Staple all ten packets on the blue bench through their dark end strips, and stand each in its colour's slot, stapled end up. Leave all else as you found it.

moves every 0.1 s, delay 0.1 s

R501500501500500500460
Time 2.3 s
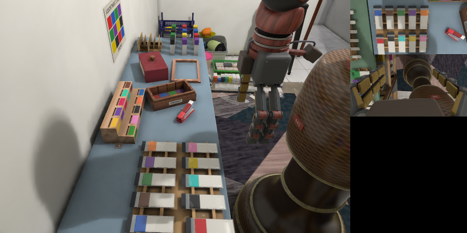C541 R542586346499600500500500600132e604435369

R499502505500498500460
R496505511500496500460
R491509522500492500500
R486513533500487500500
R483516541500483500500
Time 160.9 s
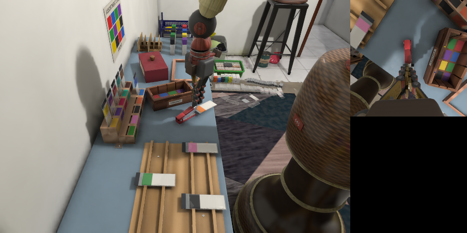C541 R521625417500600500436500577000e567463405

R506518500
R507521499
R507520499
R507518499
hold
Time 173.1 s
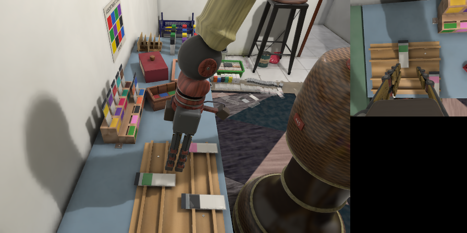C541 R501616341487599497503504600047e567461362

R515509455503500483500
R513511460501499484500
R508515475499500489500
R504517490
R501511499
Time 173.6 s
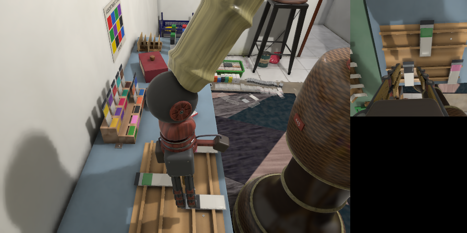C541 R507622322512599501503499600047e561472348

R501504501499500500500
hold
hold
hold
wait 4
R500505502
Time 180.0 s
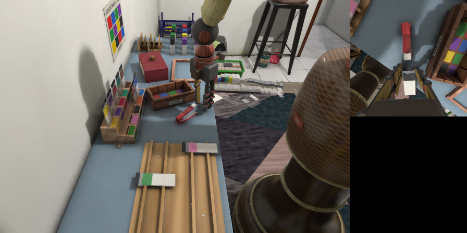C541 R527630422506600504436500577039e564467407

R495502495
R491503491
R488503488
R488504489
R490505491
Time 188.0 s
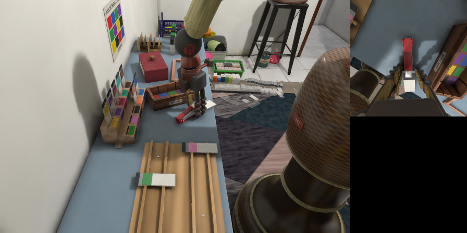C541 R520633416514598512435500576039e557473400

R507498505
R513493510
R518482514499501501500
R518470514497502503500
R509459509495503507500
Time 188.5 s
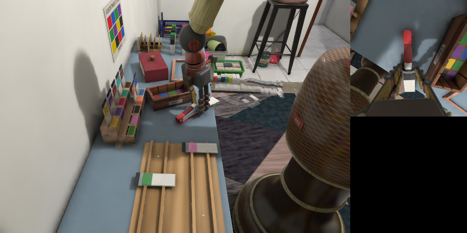C541 R524630419514598511435500576039e561469402

R498455503494504510500
R486463498495506513500
R478476495497507515500
R474486493500508516500
R473489493501509517500
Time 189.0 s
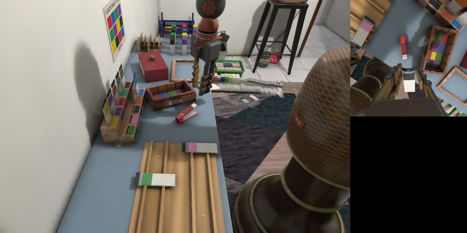C541 R522610421494600503442494582039e576452404

R475491493501509517500
R475491494501509517500
R476492494500509517500
R477493494499509518500
R477494495498509518500
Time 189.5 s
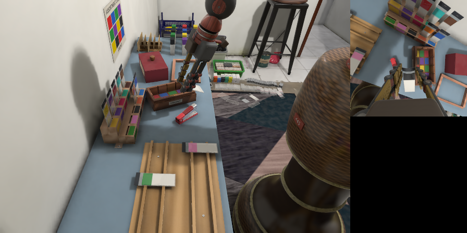C541 R507605418465593509461477589039e580449400

R477493494497509518500
R478494494497508518500
R478494494496507518500
R479495495494506517500
R479495496493504517500
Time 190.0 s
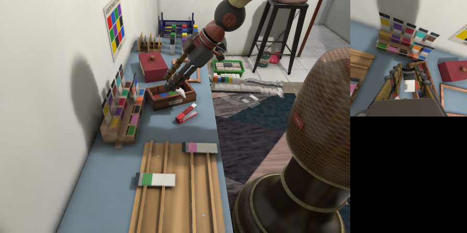C541 R495601415439578512484473595039e580453398

R479495497492503518500
R480496496491502518500
R479495496490501518500
R478495496490500517500
R477495496491500517500
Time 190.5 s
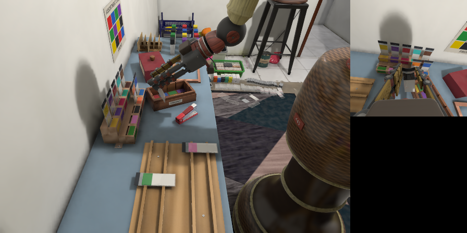C541 R483598413418556506497484599039e575461401

R476497496491501517500
R473501495492501517500
R472507495494502515500
R478513497496502510500
R485514499
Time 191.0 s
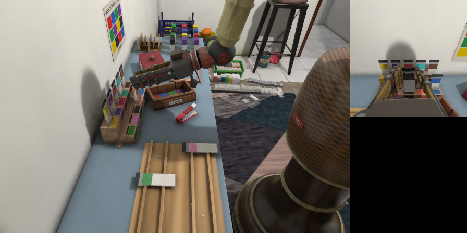C541 R469597411405531502502499600039e565477403

R494510500
hold
hold
hold
R500504500
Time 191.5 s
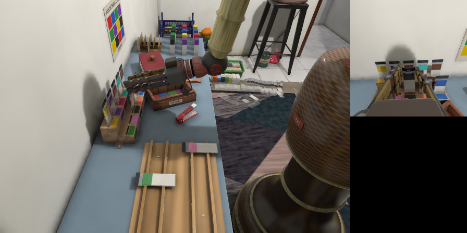C541 R465601411404527502502501600039e561483403

R500507500
R501507500
R501505500
R501503500
R501504500
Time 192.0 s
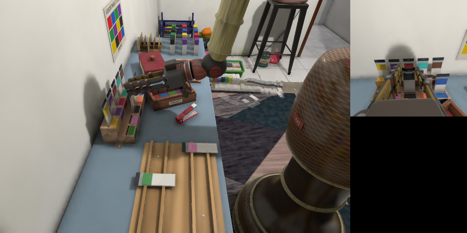C541 R465603411404527502502500600039e560485403

R501507500
R502511500
R502513500
R501513500
R500510500
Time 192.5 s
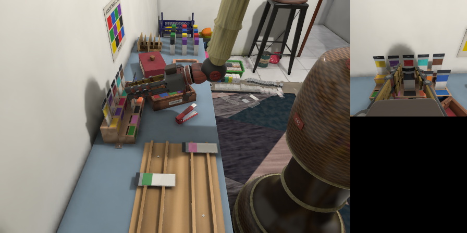C541 R465607411404527502502500600039e559489403

R501508499
R501504500
R501501500
R501500500
hold
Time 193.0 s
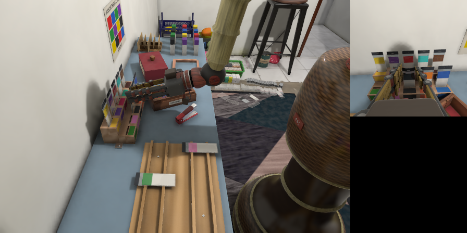C541 R465611411404527502502500600039e558492404

R501500500500500500505
hold
hold
hold
hold
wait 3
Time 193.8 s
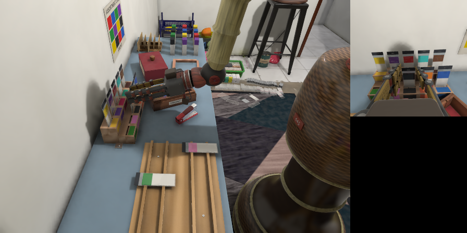C541 R465611411404527502502500600044e558492404

hold
hold
hold
hold
R509498500
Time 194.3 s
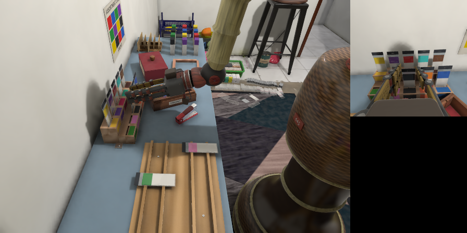C541 R465611411404527502502500600044e558492404

R517495498500500499500
R525494493500501494500
R529496487500501488503
R526499482500502484500
R521503480501502482500
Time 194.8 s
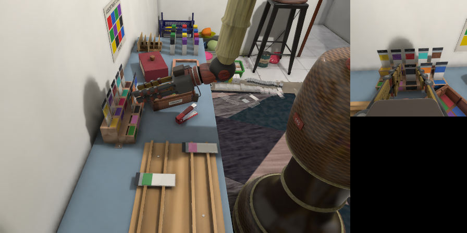C541 R474608408406535503503500600044e562483401

R518505479501502480500
R519506480500501480500
R519504480499500480500
R520505480498499480500
R519504480498499480500
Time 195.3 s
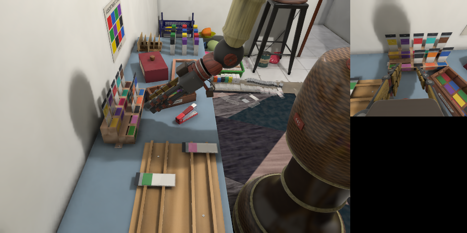C541 R484610397424565505505498600047e568467391

R518505481498499480500
R517505481498499480500
R517506481498499480500
R517506481498499480500
R518507481498500480500
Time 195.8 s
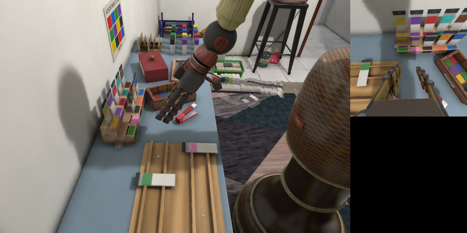C541 R493613387452587501503500600047e571458385

R517506480498500480500
R517507480500500480500
R516506480500500481500
R517508480501501481500
R517510480500501480500
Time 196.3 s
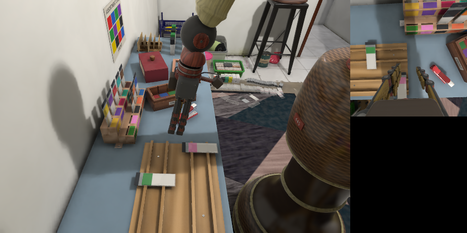C541 R502616376485599500503501600047e567459380

R516513483500500481500
R510516489499500488500
R506518495499500494500
R503511499
hold
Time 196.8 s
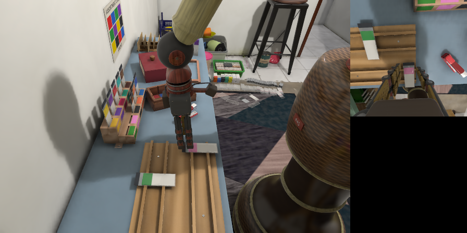C541 R508623368512599500504500600047e558468375

hold
R501501501
hold
hold
hold
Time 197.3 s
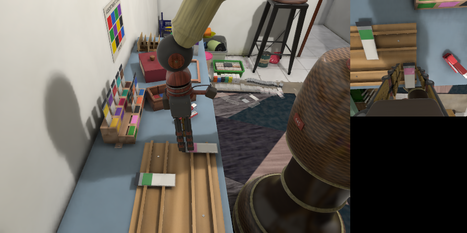C541 R509624368512599499504500600047e558469375

R500501502
hold
hold
hold
R501504501
R501509501
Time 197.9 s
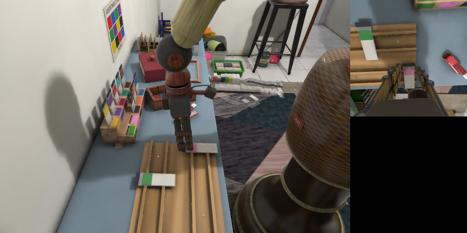C541 R508624368512599499504500600047e558469375

R501513501
R501514501500499500500
R501512501
R501508500
R501504500
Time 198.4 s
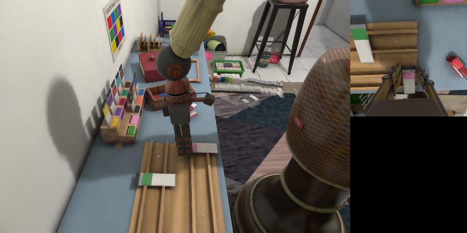C541 R508630368512599500503500600047e555473375

hold
hold
R501501501500500500492
hold
hold
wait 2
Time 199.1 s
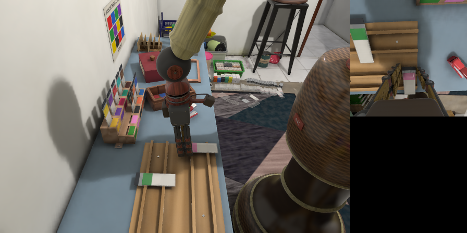C541 R508631368512599500503500600047e555474374

hold
hold
hold
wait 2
R501493501
R502483503
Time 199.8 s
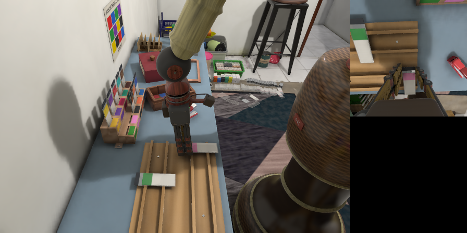C541 R508631368512599500503500600041e555474374

R504472511500496501500
R508468522499492501500
R513478536499487501500
R517492546500483501500
R519501551500481501500
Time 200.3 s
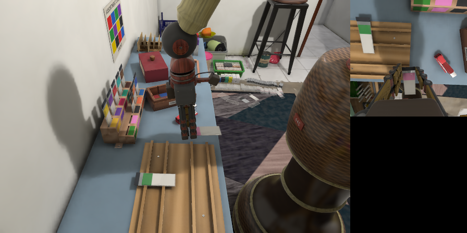C541 R511618377511599500492501600041e562463380

R518502552500480501500
R519501552500480501500
R519501552500480501500
R519501552500480501500
R518504550500481501500
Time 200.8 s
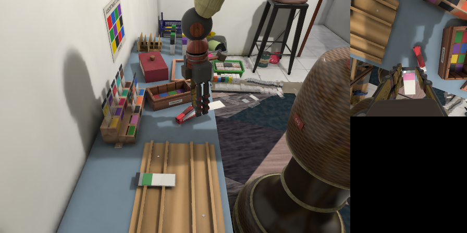C541 R521618404508600502458501591041e567459395

R514515541501484501500
R510527529501488501500
R504530514
R500523504501498500500
R500513499
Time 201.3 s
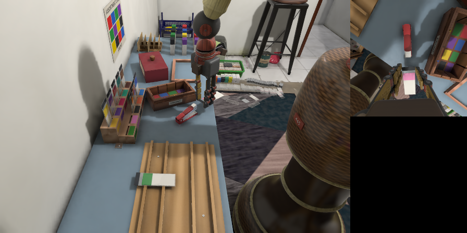C541 R528627422506600504437501577041e566464407

hold
hold
hold
hold
hold
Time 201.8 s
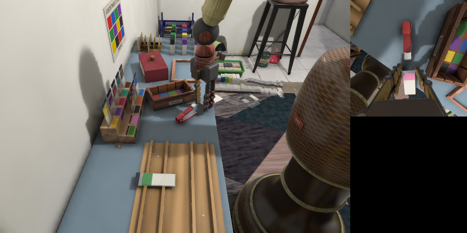C541 R527630422506600504436500577041e565467407

R500501499
R500500498
hold
hold
hold
R497502497
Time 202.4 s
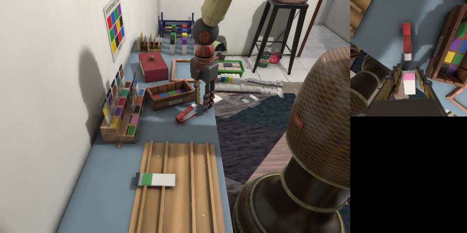C541 R527630422506600504436500577041e565467407

R493502493
R489503490
R487504488
R489505489
R492505493500500500507
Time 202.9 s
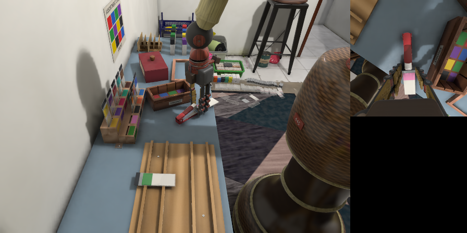C541 R522632417506600505436500577041e562469404

R497503497
R500502499
hold
hold
hold
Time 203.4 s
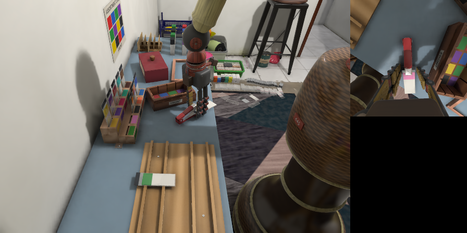C541 R520633416506600505436500577048e561470403

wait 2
R500490499498500502500
R499479498497500504461
R498471498497500504500
R499472497497500503500
R499483498
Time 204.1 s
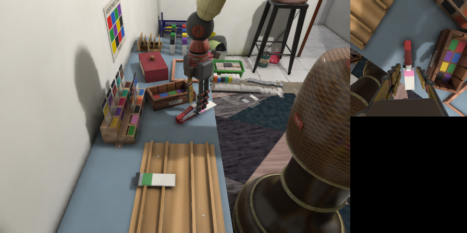C541 R519623415501600501436500577048e565464403

R499495499
hold
R500501500500500500467
hold
hold
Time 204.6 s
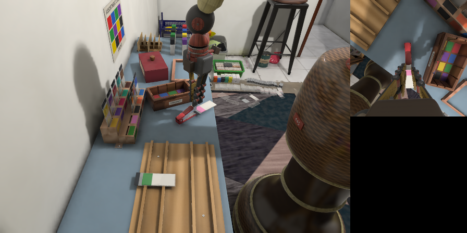C541 R519621415500600500436500577011e568460403

hold
R502501500
R503506501
R504510502
R504513503
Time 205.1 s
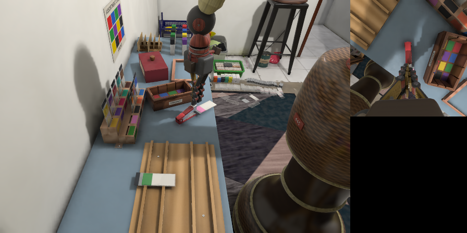C541 R520622415500600500436500577000e567461403

R504514503
R505516502
R505517501
R506517500
R508521500
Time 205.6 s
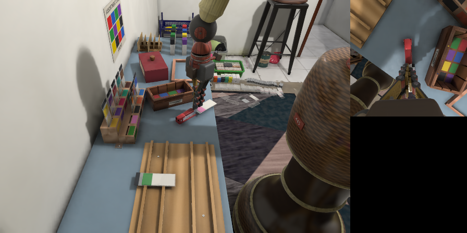C541 R521628416499600500436500577000e565465405

R508521499
R507519499
hold
hold
R504508499
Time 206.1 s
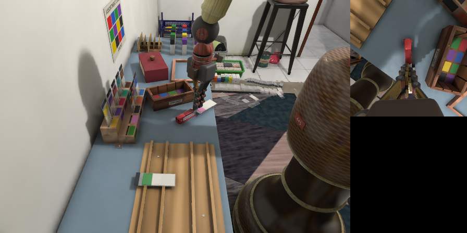C541 R521628417497600499436499577000e565466406

R500497499
R498487498
R497481496501500499538
R499481497503500496500
R500485499506500493540
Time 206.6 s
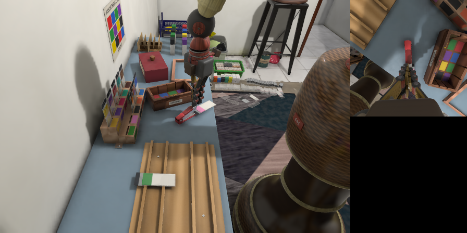C541 R520622416501600501436500577000e567462404

R501494501506500494540
R499498501503500497540
R501501500500500499540
hold
hold
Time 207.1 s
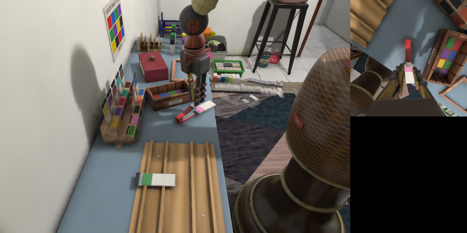C541 R519620415509599506436501577028e566461401

hold
hold
hold
hold
R501505501501500499500
R501511501502499498500
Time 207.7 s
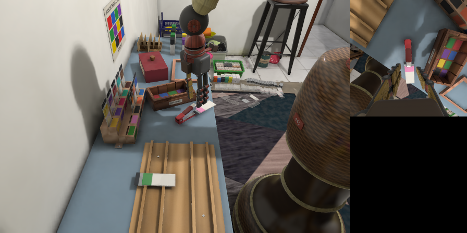C541 R520620416509599506436501577047e566461401

R501519500503498497500
R501524500504498496500
R501523500504499497500
R501519500
R501514500501500500500
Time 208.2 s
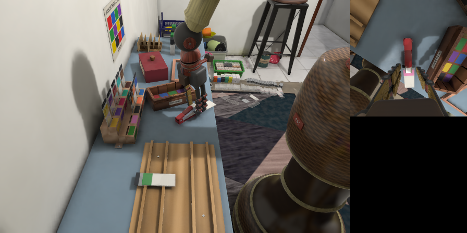C541 R519630416514598512435500576047e559470399

R502510501
R501506500500500500500
R501503500
hold
R501501500500500500492
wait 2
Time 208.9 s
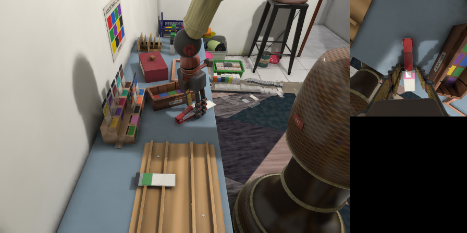C541 R520633416515598512435500576047e557473399

hold
hold
hold
hold
hold
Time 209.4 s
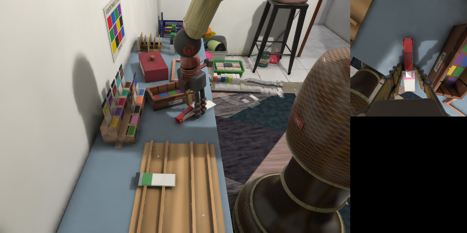C541 R520633416515598512435501576041e557473399

R506498505
R512493510500500501500
R518484514497501504500
R519475515495503507500
R513462511494505511500
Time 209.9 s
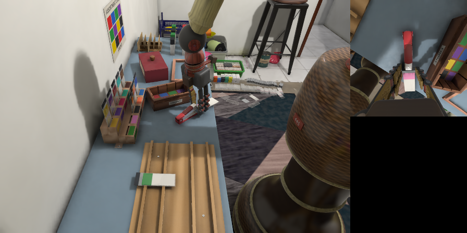C541 R524630419513599511435500576040e561469402

R505454504494506513500
R495456497497507515500
R486466492500508516500
R478478488501508516500
R474487486501509516500
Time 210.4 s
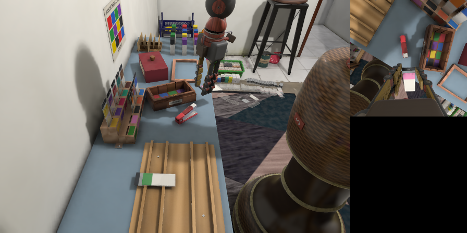C541 R525609421488599504445490583040e580449404

R474493486500509516500
R475493487500508516500
R476493488499508517500
R476494488498508517500
R476495487497508517500
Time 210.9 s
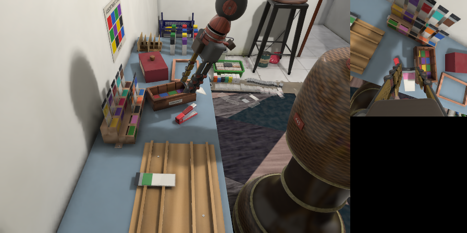C541 R510603414460591509464475590040e584447398

R476495488496508518500
R476496488495507518500
R477496489494505517500
R478496490493504517500
R478496490492503517500
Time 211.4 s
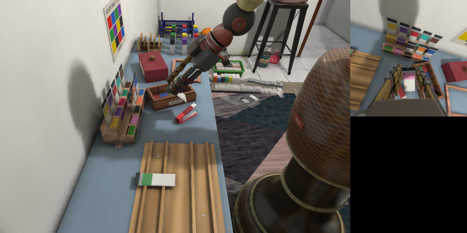C541 R497600408435576510485474595040e581452395

R477496490491501517500
R476496490490500517500
R475496490490501517500
R475496489491501517500
R475497488491501518500
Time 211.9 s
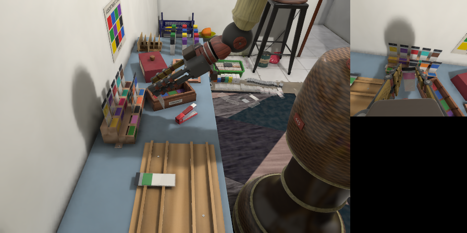C541 R484597403416553503495487599040e575462396

R474497488492502518500
R472503489493503516500
R470508490494503513500
R477514493496502508500
R486514498
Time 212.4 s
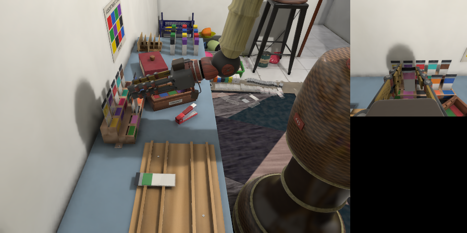C541 R469597397404527502502500600040e564478393

R495510500500500501500
Re500507500
hold
hold
hold
